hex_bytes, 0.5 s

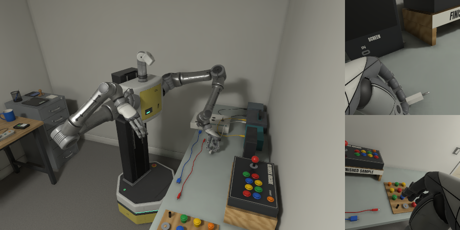R -175 571 933, 25 97 3, 55 -11 -83, 104, tips 9 -10 133, 25 112 135, 7 113 135, -11 113 131. L 251 886 1165, -19 92 -36, -89 0 46, 0, tips 18 -42 122, 20 -60 123, 7 -48 70, -11 -45 62. Base. Camera 904, -1 47 88, 100 1 0

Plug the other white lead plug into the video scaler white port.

8007FA7FD80080080000080080080080080080080080080080080080066B76652294F7EB4C3FF680C8018068008018088007F380F8007F4801800800800
